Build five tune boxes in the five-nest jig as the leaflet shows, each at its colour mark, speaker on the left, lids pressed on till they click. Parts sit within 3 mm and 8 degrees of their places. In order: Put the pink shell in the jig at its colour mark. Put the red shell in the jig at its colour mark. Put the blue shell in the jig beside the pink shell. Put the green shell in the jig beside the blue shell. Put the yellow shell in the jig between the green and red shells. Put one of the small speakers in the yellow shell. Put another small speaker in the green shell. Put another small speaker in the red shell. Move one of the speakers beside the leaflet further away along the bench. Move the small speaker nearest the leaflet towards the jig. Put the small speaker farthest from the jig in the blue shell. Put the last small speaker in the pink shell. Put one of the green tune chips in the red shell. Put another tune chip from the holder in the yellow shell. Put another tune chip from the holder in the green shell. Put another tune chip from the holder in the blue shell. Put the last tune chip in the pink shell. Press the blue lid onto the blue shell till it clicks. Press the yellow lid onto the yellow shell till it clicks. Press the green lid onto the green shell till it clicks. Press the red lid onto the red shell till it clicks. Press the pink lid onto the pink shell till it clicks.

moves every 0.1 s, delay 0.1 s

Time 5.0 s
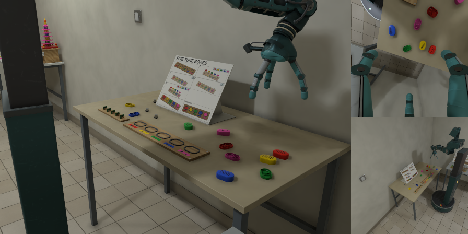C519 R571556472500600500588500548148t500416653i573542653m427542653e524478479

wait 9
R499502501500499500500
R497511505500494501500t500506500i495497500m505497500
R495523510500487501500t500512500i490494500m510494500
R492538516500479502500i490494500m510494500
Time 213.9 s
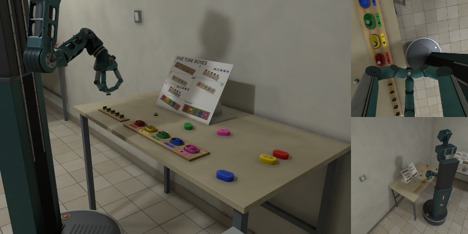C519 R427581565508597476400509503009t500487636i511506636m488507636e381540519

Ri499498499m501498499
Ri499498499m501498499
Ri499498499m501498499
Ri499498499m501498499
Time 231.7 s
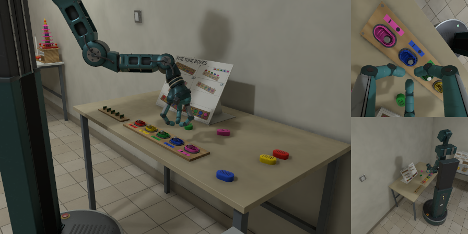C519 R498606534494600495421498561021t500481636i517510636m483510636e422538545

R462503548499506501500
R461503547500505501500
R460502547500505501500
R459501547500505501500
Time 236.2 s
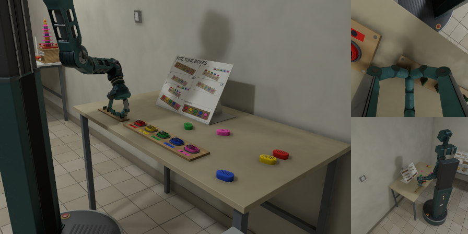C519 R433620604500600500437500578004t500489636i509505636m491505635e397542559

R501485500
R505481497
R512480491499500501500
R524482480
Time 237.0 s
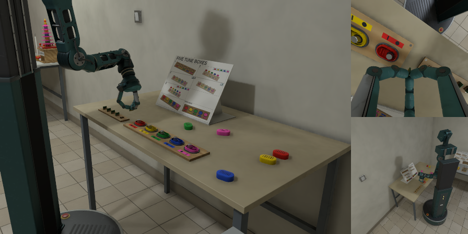C519 R449608590498600500438499578004t500489636i509505636m491505635e398543553

R528508469
R518512479500499498500
R509514488
R503510495500500499500
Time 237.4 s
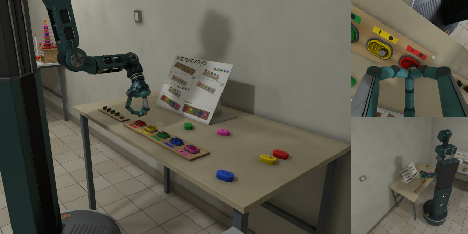C519 R459612579499600500437499578004t500488636i509505636m491505636e398543550

hold
Rt500503498i499500500
hold
hold
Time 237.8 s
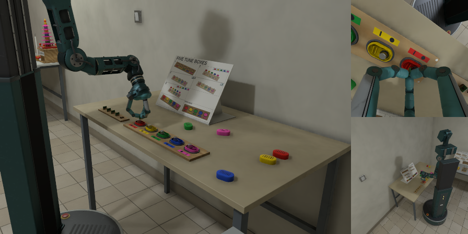C519 R459613578500600500437500578004t500489636i509505636m491505636e398543550

R501502499501500500500
R501505499502500501500
R501507499502500501500
R501507500
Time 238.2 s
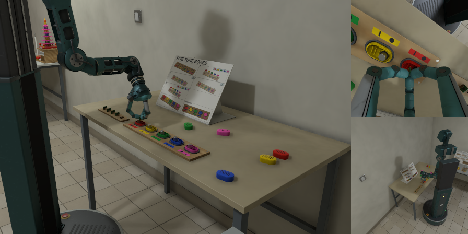C519 R460615578499600502437498578004t500489636i509505636m491505636e398543550

R501507500501501500500
R500507500
R500506500500500500500
R500506500
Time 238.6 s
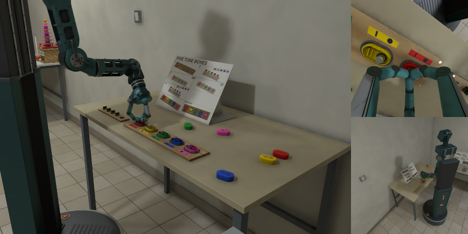C519 R460618578499600503438497578004t500489636i509505636m491505636e399543550

R500505500
R500504500
hold
hold
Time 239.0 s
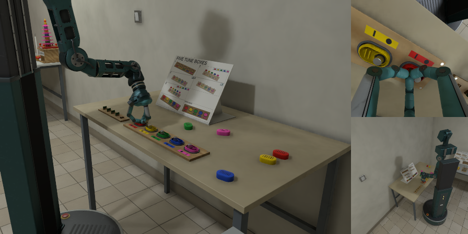C519 R460620578499600503438497578004t500489636i509505636m491505636e399543551

hold
R500500500t500501500i499500500m501500500
R500499500t500499500
R500498500i501501500m499501500
Rt500498500i502501500m498501500
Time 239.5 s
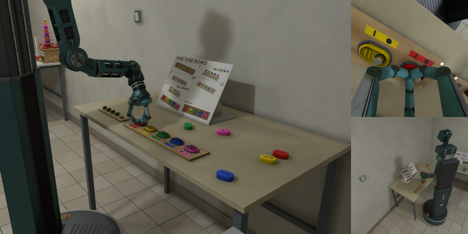C519 R460619578499600503438497578005t500488637i509505636m491505636e399543551

R500499500t500498500i503502500m497502500
hold
hold
Rm499501500
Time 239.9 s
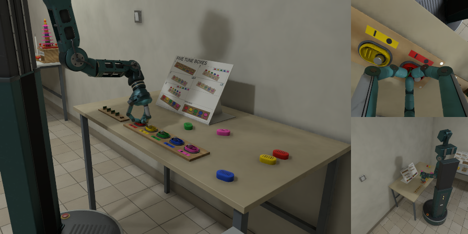C519 R460619578499600503438497578011t500486637i512507636m488507636e399543551

R500499500
R500496500
R500493500i501500500
R500489500
R499485501
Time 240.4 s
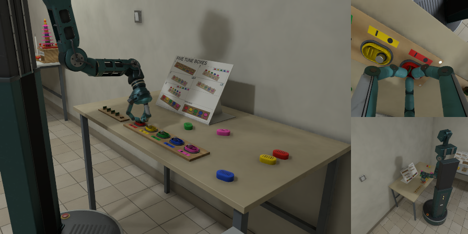C519 R460617578499600503438497578012t500486636i512507636m488507636e399543550

R496482505
R491481512499500501500
R480485524498500501500
R471491534498500500500
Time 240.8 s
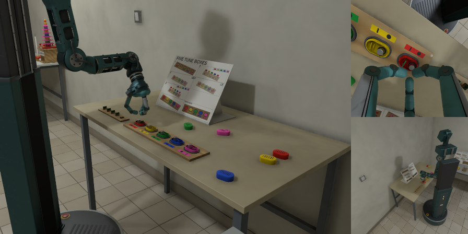C519 R457609581498600502438497578012t500485636i513507636m488507636e398544550

R466497538498500500500
R464500539
R462500539
R463500538500500500500
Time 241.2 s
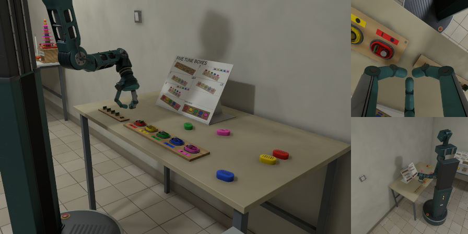C519 R442608597499600500438500578012t500485636i513507636m488507636e398543555

R465501534
R469504529
R478509519
R487512511501500500500
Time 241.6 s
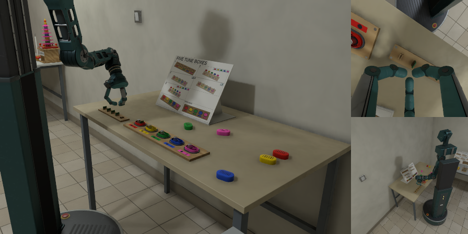C519 R428609611500600499438501578012t500485636i513507636m488507636e397542562

R494509504
hold
hold
hold
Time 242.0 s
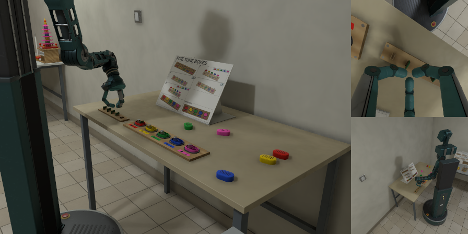C519 R426612613500600500438500578012t500485636i513507636m488507636e397541564

hold
R501504499t500497500i503502500m497502500
R501509499
R500512499
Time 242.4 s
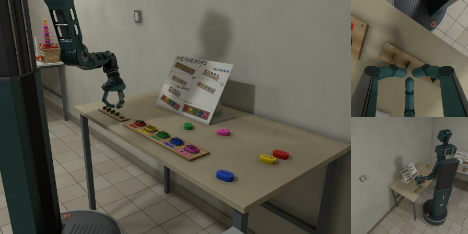C519 R426613612500600500438500578015t500484636i514508636m487508636e397541564

R500513499
R500513500
R500511500
R500509500
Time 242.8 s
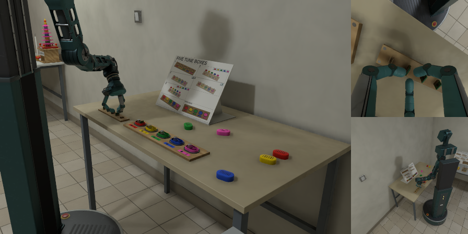C519 R426618612500600500438500578019t500483637i516509637m485509636e397541566

R500506500
hold
hold
R500500500
hold
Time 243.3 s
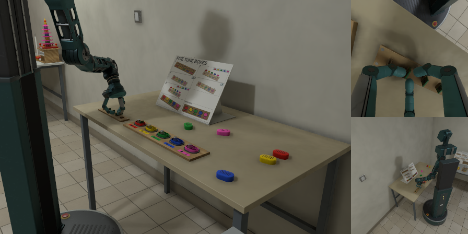C519 R426621612500600500438500578019t500483637i516509637m485509636e398541566

Rt500503500i498499500m502499500
Rt500506500i496497500m504498500
hold
Rt500505500i496497500m504498500
Rt500504500i495497500m504498500
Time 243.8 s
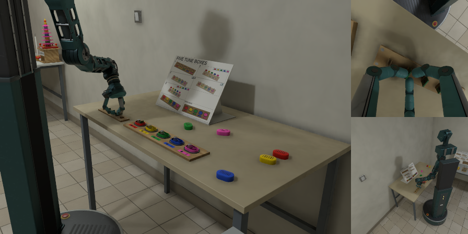C519 R426621612500600500438500578010t500488637i512507637m488507636e398541566

Rt500499500m504498500
Rt500501499i499499499m501499499
Rt500502498i498499497m501499498
Rt500504498m502499498
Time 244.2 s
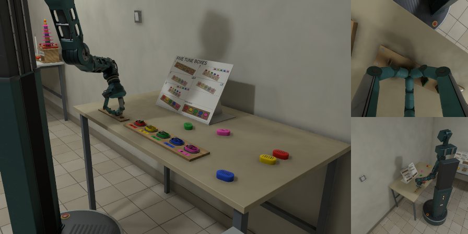C519 R426621612500600500438500578006t500488637i509505637m490506636e398541566

hold
Ri498499499
hold
hold
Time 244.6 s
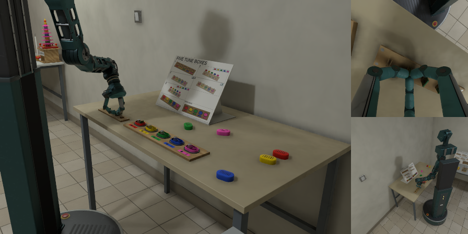C519 R426621612500600500438500578005t500489636i509505636m490505636e398541566

R500496500
R500492500
R500488500
R501484499500501501500
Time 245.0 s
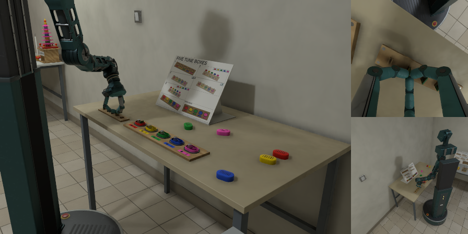C519 R426618612500600500438500578005t500489636i509505636m491505636e397541566

R506480495
R514478488499500501500
R527480477
R538484466499500501500
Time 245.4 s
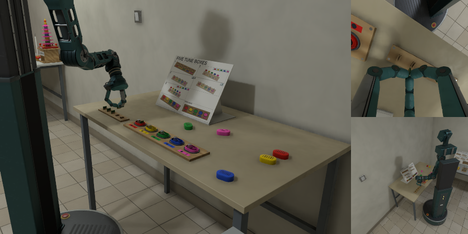C519 R430610609499600500438499579005t500489636i509505636m491505636e397542563

R543491458
R544497455499500500500
R543500454
R542500454
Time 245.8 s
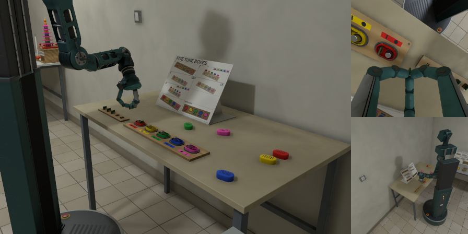C519 R448606591497600499438499579005t500489636i509505636m491505636e399543555

R542499453
R540500453
R536505456500499498500
R530512462501499497500
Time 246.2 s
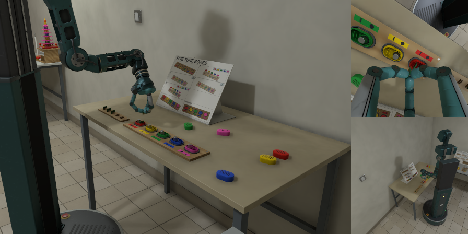C519 R466606571497600499438499579005t500489636i509505636m491505636e400543551

R520517474
R510517485
R504511494
Ri499500500
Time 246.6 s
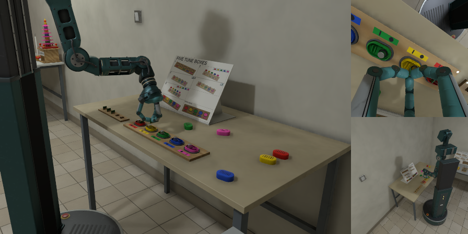C519 R473613561499600500438499578005t500489636i509505636m491505636e403543549

hold
hold
Ri498499498
hold
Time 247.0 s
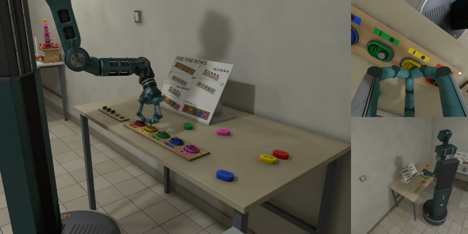C519 R473613561500600500438500578005t500489636i510505636m491505636e403543549

hold
R501503500502499501500
R501505499503498501500
R501507499503499501500
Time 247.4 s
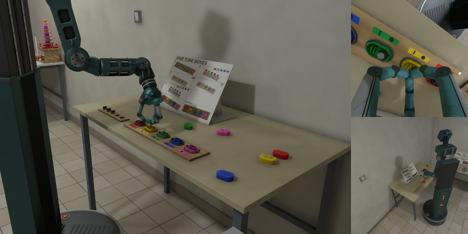C519 R473614561499600502437498578005t500489636i509505636m491505636e403543549

R500508499503499501500
R501507500
R500507500
R500507500
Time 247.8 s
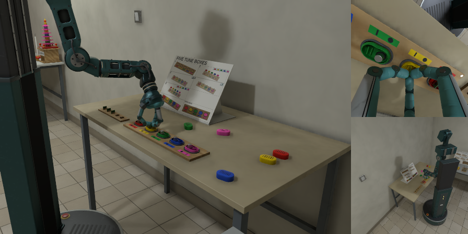C519 R473617561498600505436495577005t500489636i509505636m491505636e403543549

R500506500
R500505500
R500504500
hold
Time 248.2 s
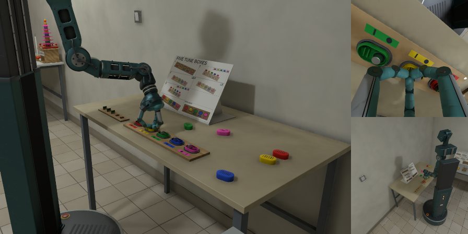C519 R473620561498600505436495577005t500489636i509505636m491505636e404543549

hold
hold
R500500500t500502499i499499499m501499499
R500499500t500501500i499500500m501500500
Rt500499500i501500500m499500500
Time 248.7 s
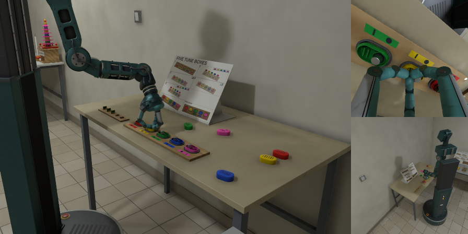C519 R473620561498600505436495577005t500489636i509505636m491505636e404543549

R500498500t500498500i502501500m498501500
Rt500498500i502501500m498501500
Rt500498500i502501500m498501500
hold
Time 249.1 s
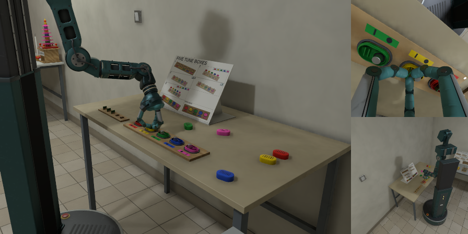C519 R473619561498600505436495577009t500487637i511506636m489506636e404543549

hold
R500497500i501501500
R500493500
R500488500m499500500
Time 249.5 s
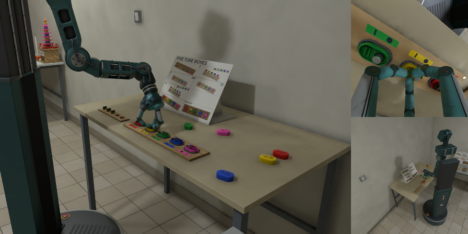C519 R473618561498600505436495577011t500486637i512507636m488507636e404543549

R499485501t500499500
R496481507499500501500
R491479515
R480481529498501501500
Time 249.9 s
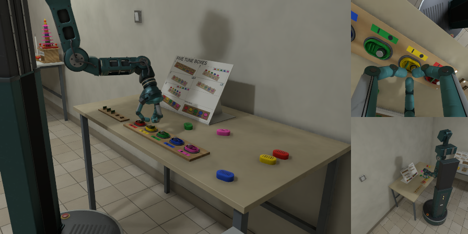C519 R472611563497600504436495577012t500485637i513507636m488507636e402543549

R470486541498501501500
R464493547498500501500
R461500547
R460503547
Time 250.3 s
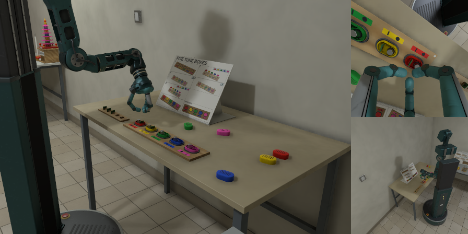C519 R459606580497600501436498577013t500485637i513507636m487507636e399543551

R460502546500501501500
R460502546
R459502546
R458501546501499500500
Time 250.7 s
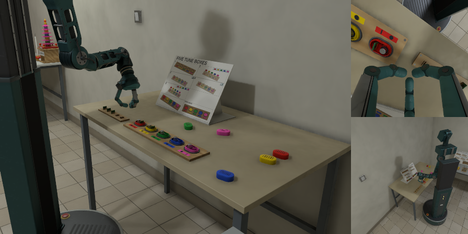C519 R442607599497600500437498578013t500485637i513507636m487507636e399543556

R457500544
R459503539501500500500
R464506533500501499500
R474511522
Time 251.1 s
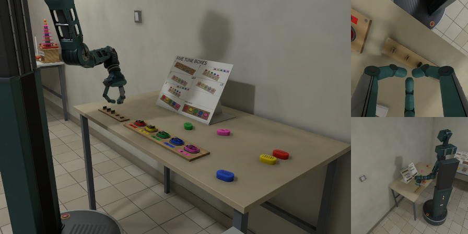C519 R425608617499600501437499577013t500485637i513507636m487507636e397541566

R485512511500501500500
R494509504
R499503500500501500500
hold
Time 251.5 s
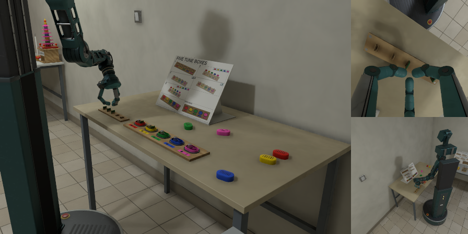C519 R419612621500600500438500578013t500485637i513507636m487507636e396539572

hold
hold
R500504500t500497500i503502501m497502501
R501509500500501500500
R501512500i502501500
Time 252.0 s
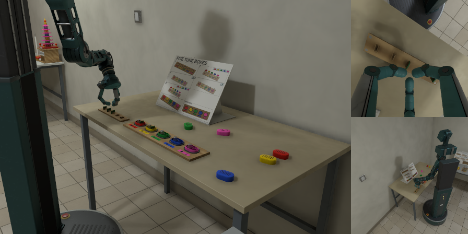C519 R419612621500600500438500578014t500484637i513508636m487507636e396539572

R501513500501501500500
R500513500
R500512500
R500509500
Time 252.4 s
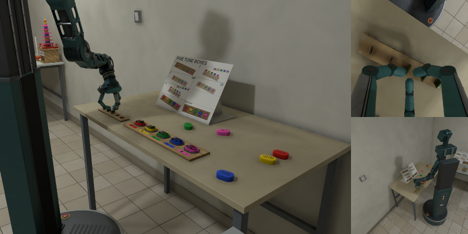C519 R419618621500600501439500579018t500482637i515509636m485509637e397539574

R500506500
hold
hold
hold
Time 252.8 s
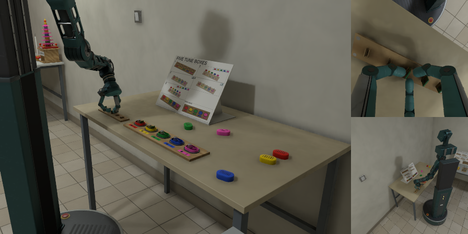C519 R419621621500600501439500579019t500482637i515509636m484509637e397538575

Rt500506499i496498500m505497499
hold
Ri496498500m505497500
Rt500504500i496498500m504498500
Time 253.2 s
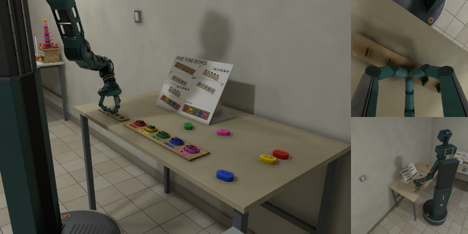C519 R419621621500600501439499579010t500487636i512507636m488507636e397538575

Rt500504500i496498500m504498500
Rt500499500i496498500m502499500
Rt500498500i495497500m500500499
hold
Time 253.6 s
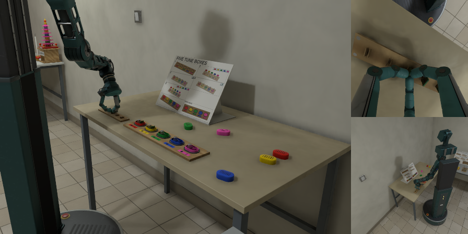C519 R419621621500600501439499579005t500488637i509505637m491505637e397538575

Rt500502499i499499499m502499499
Rt500504498i499499497m504498498
hold
hold
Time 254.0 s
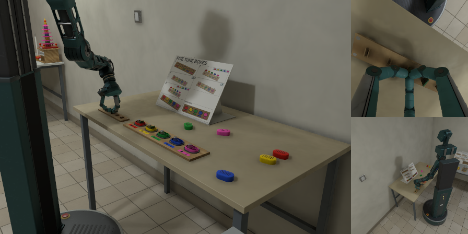C519 R419621621500600501439500579003t500488636i507504636m492505636e397538575

R500496500t500502499i499499499m502499499
R500492500i499499499
R500488500i499499499
R501485499
